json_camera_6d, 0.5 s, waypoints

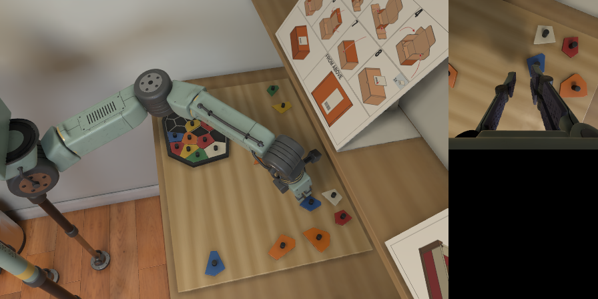R 205 110 899, 33 40 86, 54 66 -51, 26. Base. Camera 859, 0 -61 -80
{"arm": {"position": [0.205, 0.110, 0.899], "rotation": [0.772, -0.635, -0.004, 0.543, 0.664, -0.514], "gripper": 0.026}, "base": [0.000, 0.000, 0.000]}

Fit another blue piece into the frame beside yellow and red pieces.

{"arm": {"position": [0.241, 0.133, 0.904], "rotation": [0.765, -0.641, -0.061, 0.525, 0.675, -0.518], "gripper": 0.026}, "base": [0.000, 0.000, 0.000]}
